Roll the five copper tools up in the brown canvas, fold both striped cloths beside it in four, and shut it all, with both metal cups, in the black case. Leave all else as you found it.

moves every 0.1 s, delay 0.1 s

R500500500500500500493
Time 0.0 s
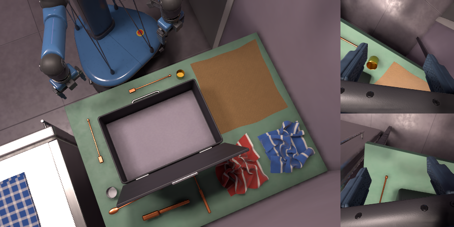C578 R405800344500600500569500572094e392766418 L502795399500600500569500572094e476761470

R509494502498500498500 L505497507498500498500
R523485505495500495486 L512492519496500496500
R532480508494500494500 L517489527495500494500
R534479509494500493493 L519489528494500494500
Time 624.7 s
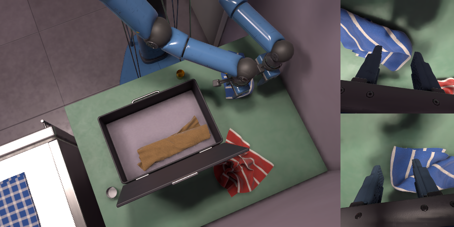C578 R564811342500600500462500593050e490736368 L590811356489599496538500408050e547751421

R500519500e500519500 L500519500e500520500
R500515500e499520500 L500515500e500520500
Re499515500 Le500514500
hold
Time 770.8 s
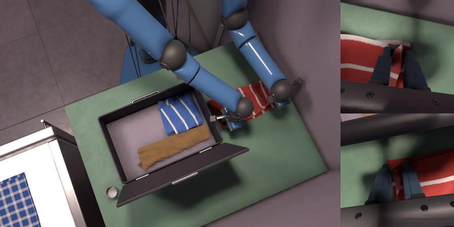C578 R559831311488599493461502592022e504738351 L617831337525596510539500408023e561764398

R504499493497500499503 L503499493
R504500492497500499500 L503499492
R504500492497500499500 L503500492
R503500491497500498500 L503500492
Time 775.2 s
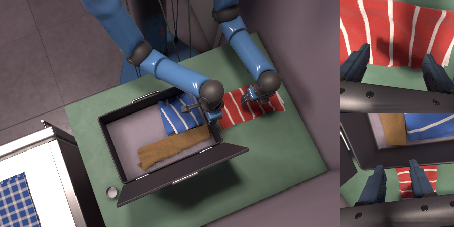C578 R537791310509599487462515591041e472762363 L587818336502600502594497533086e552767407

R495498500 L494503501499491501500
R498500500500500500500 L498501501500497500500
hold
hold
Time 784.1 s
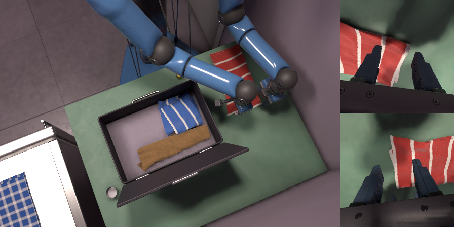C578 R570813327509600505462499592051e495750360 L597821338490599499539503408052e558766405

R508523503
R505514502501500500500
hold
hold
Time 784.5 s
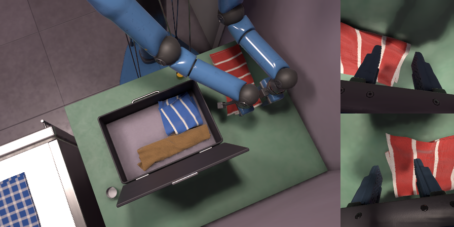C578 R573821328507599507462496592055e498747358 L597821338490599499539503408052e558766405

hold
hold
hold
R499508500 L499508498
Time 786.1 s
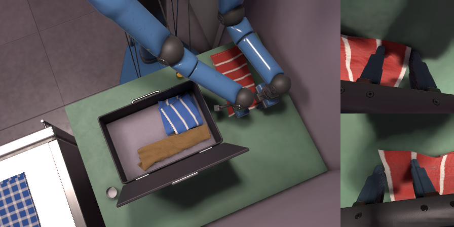C578 R571833328508599507462497592040e500745357 L595833337490599499539503408038e558766404

R498503503500499500496 L499503503500500500496
R498503503 L499503503
R499503503500500500495 L499503503500500500496
R498503503
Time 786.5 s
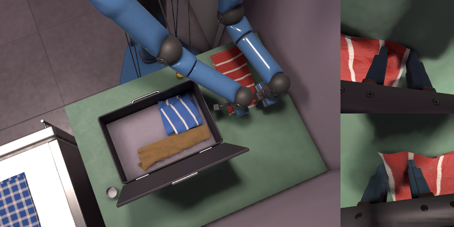C578 R571833330508599507461497592031e499746358 L595833338490600499539503408029e557766405

R498503503500500500496 L499503503500500500496
R498503504 L499503504
R498503503500500501496 L499503503500500501496
R498503503 L499503503
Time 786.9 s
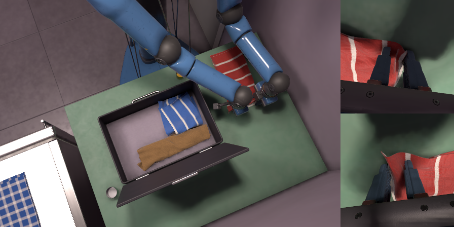C578 R571833331508599507461496592023e499747359 L595833339490600499539503408021e557766406

R499503503500500500495 L499503503500500500496
R498503504
R498503503500500500496 L499503503500500500496
R498503503 L499503504
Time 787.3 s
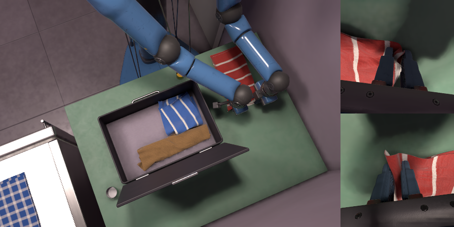C578 R570833332508599507462496592014e498748360 L594833340490600499539503408014e556767407

R498503503500500500493 L499503504500500501493
R497503504500500500493 L498503504500500501493
R497503504 L498503504500500500495
L499503504501500500495
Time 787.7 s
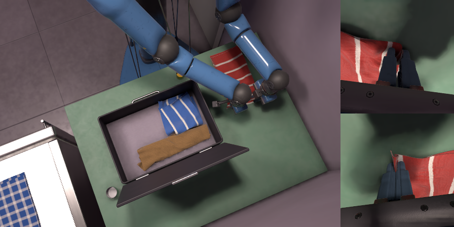C578 R570833333508599507462497592004e496749361 L594833341490599499539503408010e556767408

L500503502501500500495
L500502501
R498501501 L500501502
R498494502 L499494503
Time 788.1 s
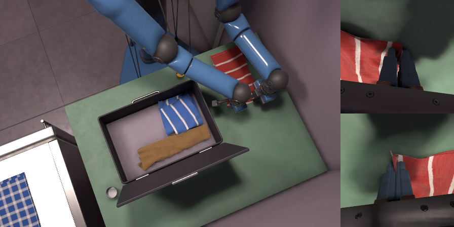C578 R570832333508599507462497592004e496750361 L594833341490600499538503408009e555767408

R498487503499500500500 L499486504499500500500
R498482503 L499482504
R498482503499500500500 L498483504
R499489501 L499489502
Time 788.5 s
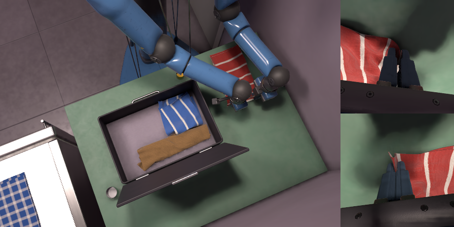C578 R569827334508599506461498592004e492753363 L593827343490599498538502408009e554768410

L500496501500500500500
hold
R500500500
hold
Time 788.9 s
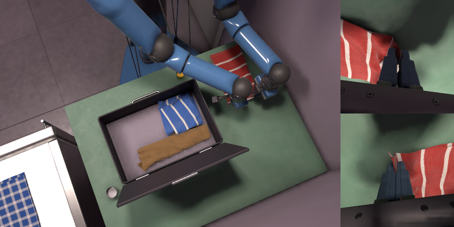C578 R569825334508600506461498592004e492753363 L593825343490599498538502408009e554768411

R499495501e499497501 L500496500e499497501
R499488500e499490500 L500489500e499489501
R500482500e500483500 L500481500e499482501
R500477500e499480500 L500476500e499480501
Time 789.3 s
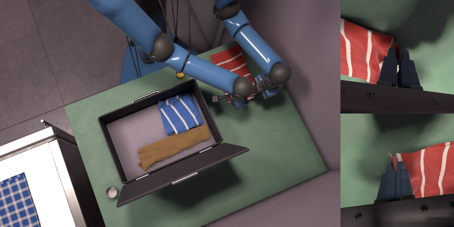C578 R569821334508599506461498592004e492749363 L593821343490599498538502408009e554763411

R500475500e499481501 L500475501e500480501
R500478500e499481500 L500478500e500481501
R499481500e499481500 L500481500e500481500
R499482500e499481500 L500482500e500480501
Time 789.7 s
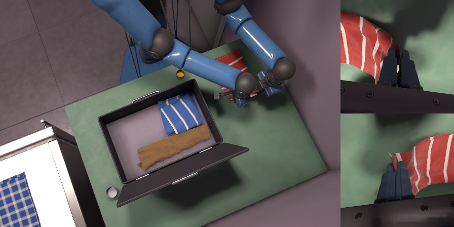C578 R569811334508600506462498592004e492740363 L593811343490599498538502408009e554755410

R500481500e500480500 L500481500e499480501
R500480500e500480500 L500481500e499480501
R500480500e500480500 L500481500e500480501
R500483500e500480500 L500483500e500480501
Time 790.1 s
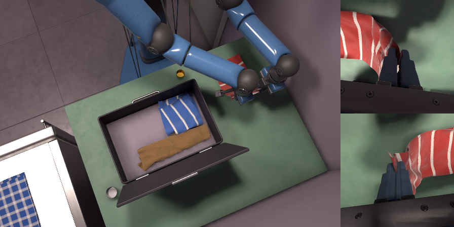C578 R569802334508600506461498592004e492731363 L593803343490599498538502408009e554746411

R500489500e501482500 L500488500e499482501
Re500491500 Le499491501
R500499500
R500499500
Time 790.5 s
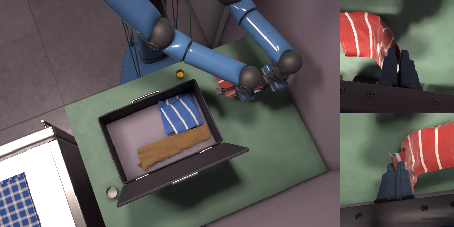C578 R569799335508600506461498592004e492726363 L593799343490599498538502408009e554741411

L501499500
hold
R499496501499500500500 L500496501499500499500
R499487502498500499500 L498487503498500499500
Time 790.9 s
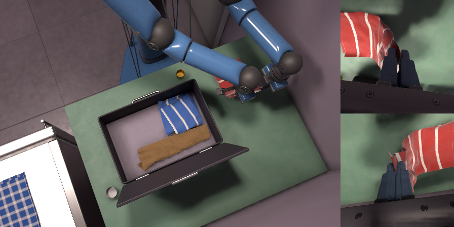C578 R569798334508600506462498592004e492727364 L593798343490599498538502408009e554742411

R499480503497500498500 L497480505497500499500
R498477504496500498500 L497477505496500499500
R499477504496500498500 L498477504496500498500
R500478503497500499500 L498478505497500498500
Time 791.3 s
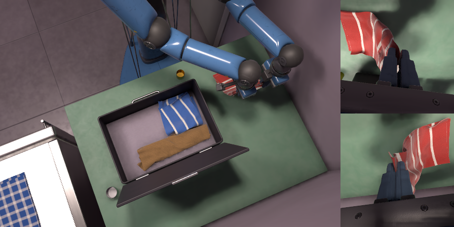C578 R569790336511599500461504592004e488730367 L592790345492599492538496408009e551742415

R499478503497500499500 L498478505497500499500
R499477503496500498500 L498477504497500499500
R500477502496500498500 L498477503497500499500
R500478500496500499500 L499477500496500498500
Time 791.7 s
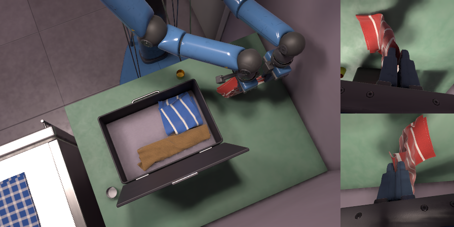C578 R568780337514599495462510592004e486731369 L591780346495599487538490408009e550743417

R501478498495500498500 L501478497495500498500
R501477497495500498500 L501478496495500498500
R501478497496500498500 L501478497495500498500
R502478496495500498500 L501478497495500498500
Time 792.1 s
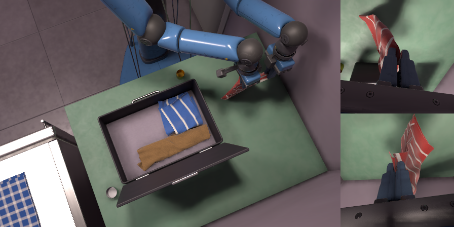C578 R569770336517598488462518591004e486732370 L591770345498598480538482409009e550743418

R502478496495500498500 L501478496495500498500
R501477494495500498500 L502477493495500498500
R501477491494500498500 L502477491494500498500
R502478490493500498500 L501478491494500498500
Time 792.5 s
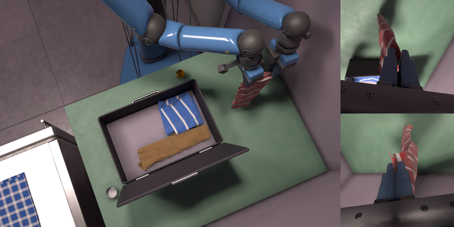C578 R569760334520596480463526589004e487731370 L592759343501596472537473411008e551742416

R502478491494500497500 L502478491494500498500
R502477491494500497500 L502477490494500497500
R501477490493500498500 L500478490494500497500
R497478489494500498500 L497479489494500498500
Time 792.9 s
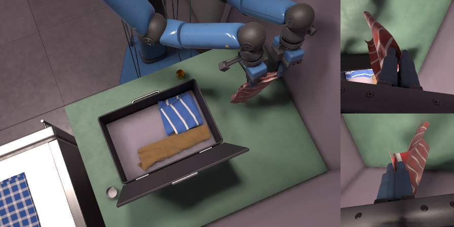C578 R570750329524593471464536586004e489730370 L593750339505593463536464414008e553742413

R494480488494500497500 L494479488494500498500
R493480487493500497500 L493480487494500497500
R493480487493501497500 L493480487493500497500
R493479487494501498500 L493480487493500497500
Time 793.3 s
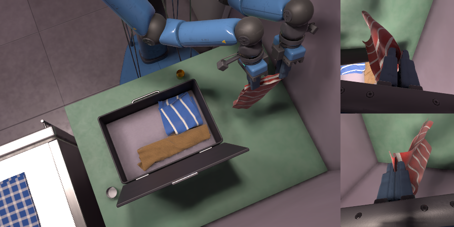C578 R568740324527588462466546582004e488731369 L590741333508589454534454418008e553741410

R494482489495500498500 L494482489495500498500
R497490494 L497490494497500499500
R499498499499500500500 L499497499
L500500501
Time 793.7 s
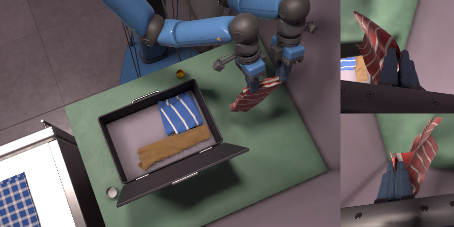C578 R566735320529585457467551579004e487731369 L588735329511585448533448421008e554741409

hold
R500499500
hold
hold
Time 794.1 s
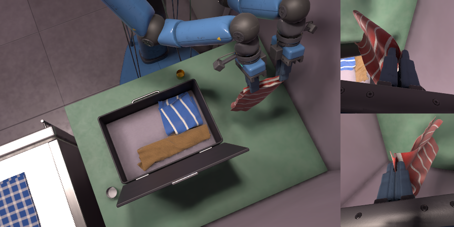C578 R566735320529585457467552579004e488731369 L588735330511585448533448421008e554741409

hold
hold
hold
hold
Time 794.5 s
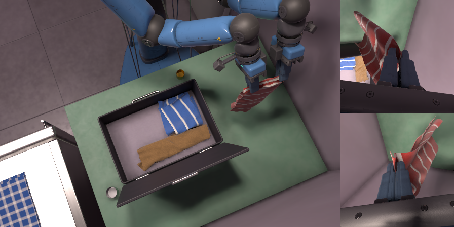C578 R566735320529585457467551579004e488731369 L588735330511585448533448421008e554741409

hold
hold
B500495500
B500484500
B501470500
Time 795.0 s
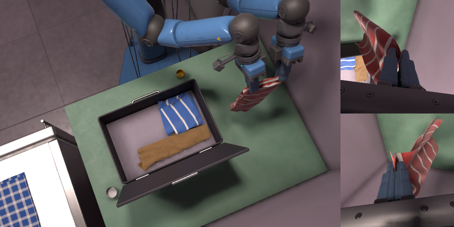C578 R564735320529585456467551579004e485731367 L587735329510585448533448421008e551741408

R494499498 B501459500
B501454500
B501456500
B501466500
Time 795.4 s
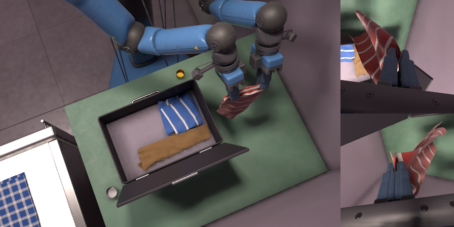C578 R544735311529585457467551579004e467731360 L567734321511585449533448421008e533741400

B500480500
hold
hold
hold
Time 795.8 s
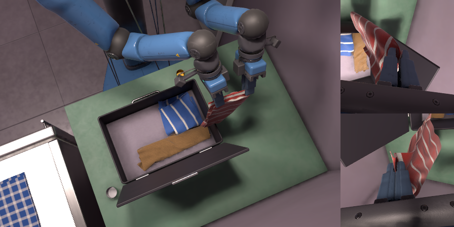C578 R541735310529585457467552579004e462731358 L563735319511585448533448421008e529741398

hold
hold
hold
hold
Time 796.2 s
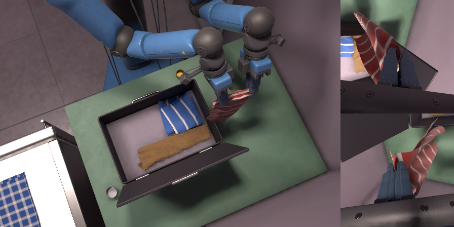C578 R541735310529585457467551579004e463731358 L563735319511585448533448421008e529741399

hold
hold
hold
B500500500
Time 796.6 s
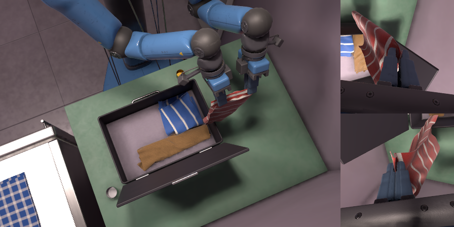C578 R541735310529585457467551579004e463731358 L564735320511585448533448421008e529741399

hold
hold
hold
hold
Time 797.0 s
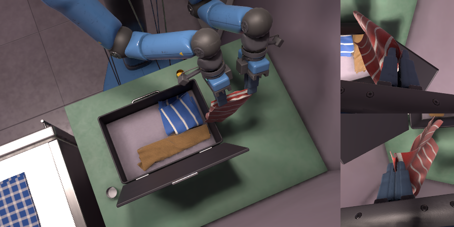C578 R540735310529585457467551579004e462731358 L563735319511585448533448421008e529741398

hold
hold
hold
hold
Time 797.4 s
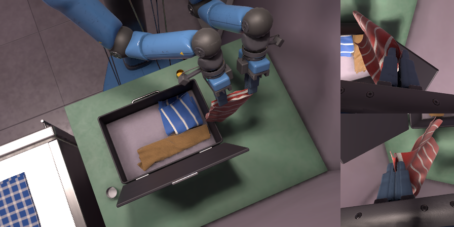C578 R541735310529585457467551579004e463731358 L564735319511585448533448421008e529741399

hold
hold
hold
hold
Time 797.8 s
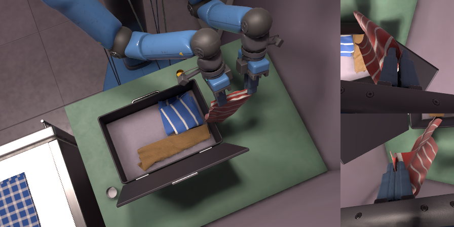C578 R541735310529585457467551579004e462731358 L563735319511585448533448421008e529741398

hold
hold
hold
R488500496 L488500496
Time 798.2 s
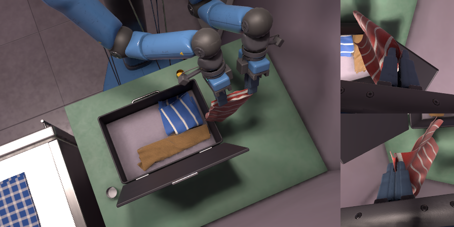C578 R541735310529585457467551579004e462731358 L563735319511585448533448421008e529741398

R478500492 L478500492
R474500490 L473500490
R473500490 L473500490
R473500490 L474500490501500501500
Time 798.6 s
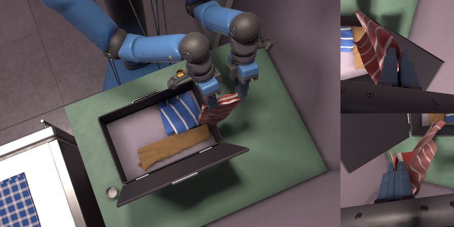C578 R530735306529585457467551579004e456734358 L553735315511585449533448421008e526741398

R475500491501500501500 L475500491
R476501491 L476500491
R475501490 L475501491
R474500491 L474501490
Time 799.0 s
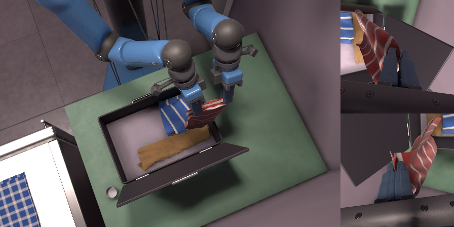C578 R519735302529586458467550580004e449736357 L541735311510586449533449421008e524741396

R474500491 L474500490501501501500
R475500490 L475500491
R475500490 L475500491
R475501492501501501500 L475501492
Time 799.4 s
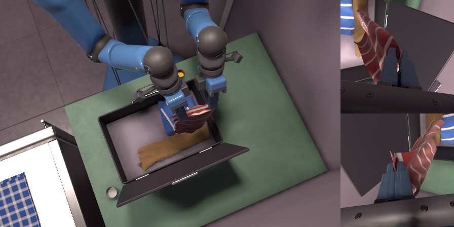C578 R508735297529586458467551580004e443738357 L530735307510586450533450420008e521741393

R474502494 L475502493500500501500
R474502494 L474502494
R475502493500500501500 L474501494501501501500
R475502493 L474501494501501502500
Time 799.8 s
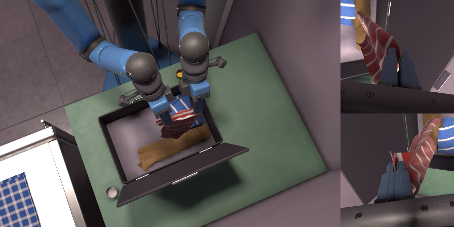C578 R496736294527587458466549580004e437740358 L519736304509587451533451420008e518740391

R474502494500501501500 L475502493
R474502494 L475502493
R475501493501501502500 L475502494500501501500
R475502494 L475502494
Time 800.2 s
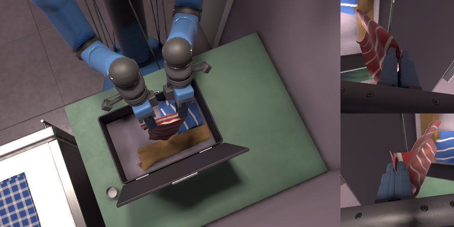C578 R485737291526587459467548581004e432741360 L507737301507587451533452419008e515739388

R475502494 L475502494501500501500
R475502493500500501500 L474502494501500502500
R475502495 L474503495
R479507504502501502500 L479507504502501502500
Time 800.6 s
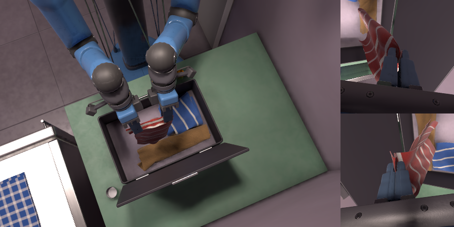C578 R474738289525588459466547581004e428742362 L496739298505587452534453419008e511738385

R482513514503501503500 L483512514503501502500
R485514518504500503500 L485514519504500502500
R485514519504500502500 L486514520504500503500
R485514519504501502500 L485514519504501503500
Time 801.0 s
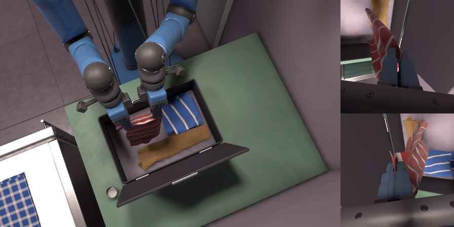C578 R466744296521591464465541584004e423743369 L489744305502590456535459416008e511739390

R485514518504501503500 L485515518504501502500
R488514517504500502500 L488514517504500502500
R491513517504500502500 L491512516504500502500
R493512517503500502500 L493512517504500502500
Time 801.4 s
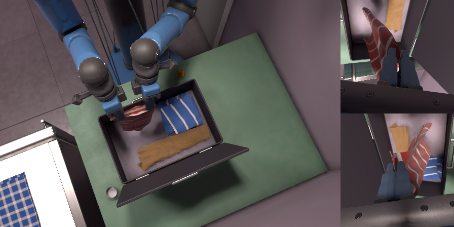C578 R461751304518594469464535587004e418743377 L483751313499592462536465414008e512741396

R493511517503500501500 L493512518504500502500
R493511518504500501500 L493511518504500501500
R493512517504500502500 L493511517503500501500
R493512516503500502500 L493511516503500502500
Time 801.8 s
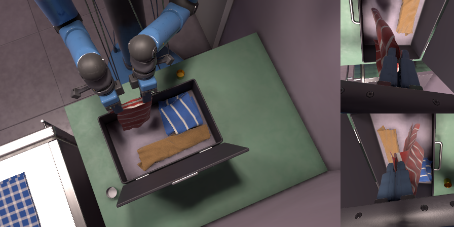C578 R458756311516595474463530588004e414742384 L480756320497594467537470412008e513742401

R493511515503500501500 L494511515504500502500
R494510515504500501500 L494511515504500501500
R495510514503500501500 L494511514503500501500
R496506509 L497506508
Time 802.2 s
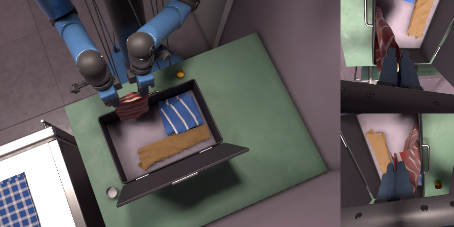C578 R455761318514597479463525590004e410741391 L477761327495596471537475411008e515742405

R498501503501500500500 L499502503
R500500500
hold
hold
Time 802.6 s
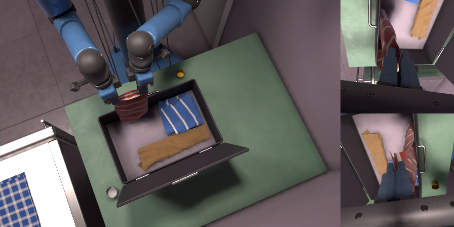C578 R455761319514597480463524590004e409741391 L477761328495596472537475411008e515742406

hold
hold
hold
hold
